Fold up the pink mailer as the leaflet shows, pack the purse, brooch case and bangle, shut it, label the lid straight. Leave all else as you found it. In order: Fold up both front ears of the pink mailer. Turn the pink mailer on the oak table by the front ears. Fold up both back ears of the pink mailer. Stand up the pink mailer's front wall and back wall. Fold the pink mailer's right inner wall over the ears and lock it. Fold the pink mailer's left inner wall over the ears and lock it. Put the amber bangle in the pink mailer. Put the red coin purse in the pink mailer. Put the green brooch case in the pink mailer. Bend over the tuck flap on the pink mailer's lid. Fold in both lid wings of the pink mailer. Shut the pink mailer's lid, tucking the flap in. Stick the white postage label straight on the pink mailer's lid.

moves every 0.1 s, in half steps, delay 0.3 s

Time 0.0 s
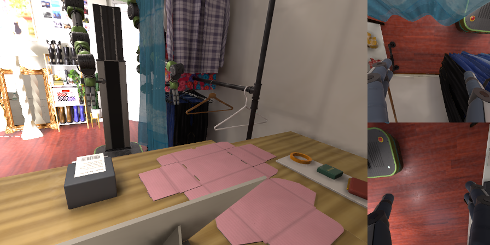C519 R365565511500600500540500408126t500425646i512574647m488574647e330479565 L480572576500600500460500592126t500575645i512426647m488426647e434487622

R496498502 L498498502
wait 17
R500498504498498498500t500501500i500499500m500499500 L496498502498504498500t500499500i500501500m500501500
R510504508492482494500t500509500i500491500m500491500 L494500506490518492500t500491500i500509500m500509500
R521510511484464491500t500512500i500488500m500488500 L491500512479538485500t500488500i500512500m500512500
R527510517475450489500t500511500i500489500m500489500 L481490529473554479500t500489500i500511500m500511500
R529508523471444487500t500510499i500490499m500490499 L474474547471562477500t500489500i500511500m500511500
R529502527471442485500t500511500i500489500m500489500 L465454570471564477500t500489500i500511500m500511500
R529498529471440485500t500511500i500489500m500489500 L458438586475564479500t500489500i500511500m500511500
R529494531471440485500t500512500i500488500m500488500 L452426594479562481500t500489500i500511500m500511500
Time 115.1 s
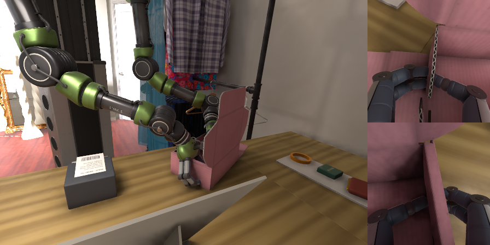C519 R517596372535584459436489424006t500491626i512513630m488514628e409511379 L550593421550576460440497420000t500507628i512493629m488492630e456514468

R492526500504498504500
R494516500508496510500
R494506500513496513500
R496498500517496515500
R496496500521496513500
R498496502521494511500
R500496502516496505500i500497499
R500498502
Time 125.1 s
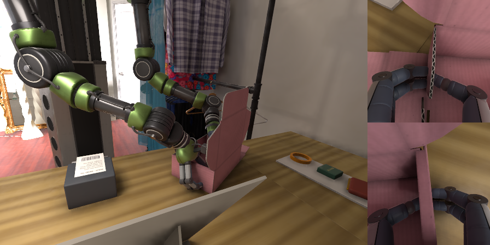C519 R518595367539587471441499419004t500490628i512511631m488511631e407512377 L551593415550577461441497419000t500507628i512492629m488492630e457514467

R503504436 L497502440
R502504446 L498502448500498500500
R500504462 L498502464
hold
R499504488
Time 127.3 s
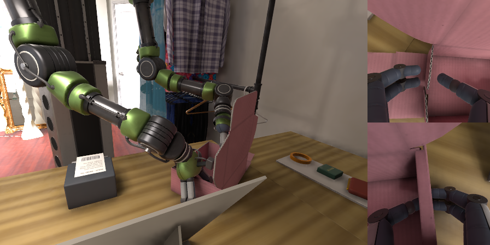C519 R519595349539588472443499418004t500490628i512510630m488511631e412510371 L550581400533589469442493419027t500523630i512478631m488479631e464513463

L512498542501568470500
L512504540501572468500
L512508538500574466500
L514508537500574466500
L514510535500574466500
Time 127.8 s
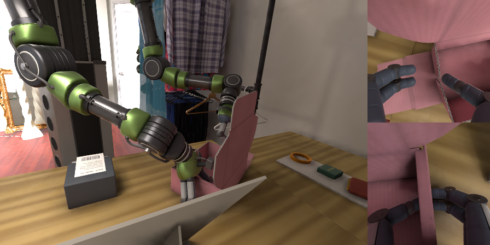C519 R519595349539588472443499418004t500490628i512510630m488511631e412510372 L552575406528589464420501440041t500530630i512471631m488471631e469512463

L514510535500572466500
L514512533500572466500
L516510533500572466500
L516510533502574466500
L518510533502574466500
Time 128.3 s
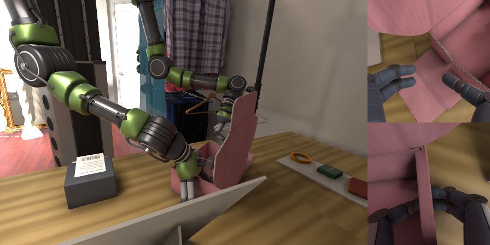C519 R519595349539588472443499418004t500490628i512510630m488511631e412510371 L555577413527583451404523485042t500530630i512471631m488471631e474511463

L518510533502574466500
L518510533502572466500
L518508533502572466500
L516506535502572466500
L516506535502574466500
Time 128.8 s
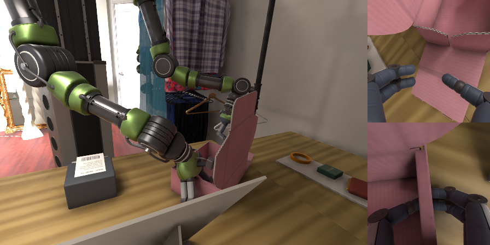C519 R519595349539588472443499418004t500490628i512510630m488511631e412510371 L558579420518578440416544532042t500530630i512471631m488471631e479509463

L516506535502574466500
L516506533504574466500
L516506533504574466500
L513506531504574466500
L513508529504572466500
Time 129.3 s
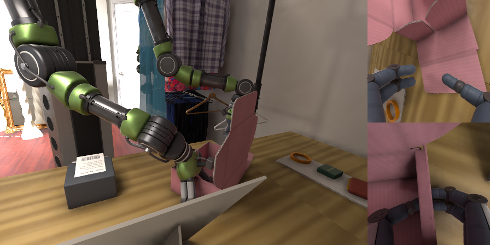C519 R519595349539588472443499418004t500490628i512510630m488511631e412510371 L561581427505575435453560565042t500530630i512471631m488471631e484508464

L511510528504572466500
L511514526504574466500
L509516522505574468500
L507522516505574468500
L505524512505570470500
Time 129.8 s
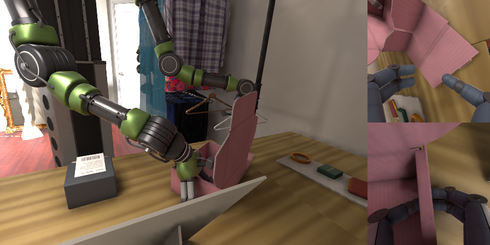C519 R519595349539588472443499418004t500490628i512510630m488511631e412510371 L564582433490578438504563578042t500530630i512471631m488471631e485507464

L502520506503552478500
hold
hold
hold
hold
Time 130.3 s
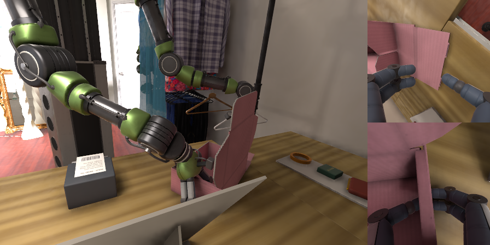C519 R519595349539588472443499418004t500490628i512510630m488511631e412510371 L565587436479582447549556567042t500530630i512471631m488471631e485507464

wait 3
L500500498
hold
hold
L500500498
hold
hold
L498512496
L498526494
L496536494500502498500
L496538492
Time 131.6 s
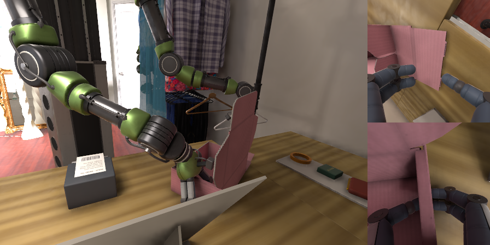C519 R519595349539588472443499418004t500490628i512510630m488511631e412510371 L565587436479582448552555566042t500530630i512471631m488471631e486507464

L492530490
L489516486
L487508485
L485506481
R498514498 L485504481500500502500t500502501
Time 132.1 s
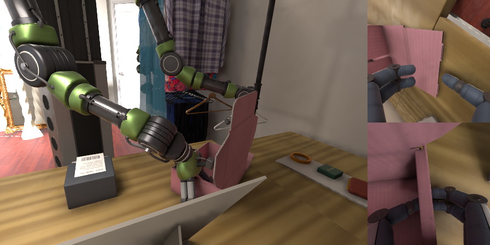C519 R519595349539588472443499418004t500490628i512510630m488511631e412510371 L565593435479582448552555565041t500529629i512471631m488471631e487507464

L485504481t500503502
L487504487
L489504488t500503502
Lt500503502
hold
